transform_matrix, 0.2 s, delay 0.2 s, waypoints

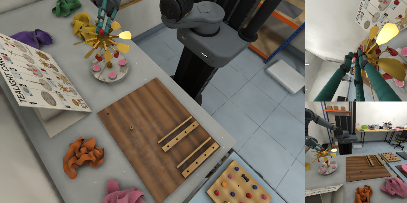R 466 -215 242, 70 70 -10, 58 -65 -49, 22. Base. Camera 708 310 700, -35 -29 -89, -75 66 8
matrix: 0.413 0.577 0.705 0.466 -0.288 -0.651 0.702 -0.215 0.864 -0.493 -0.102 0.242; gripper: 0.022
base: 0.000 0.000 0.000

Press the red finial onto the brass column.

matrix: 0.413 0.577 0.705 0.466 -0.288 -0.651 0.702 -0.215 0.864 -0.493 -0.102 0.234; gripper: 0.013
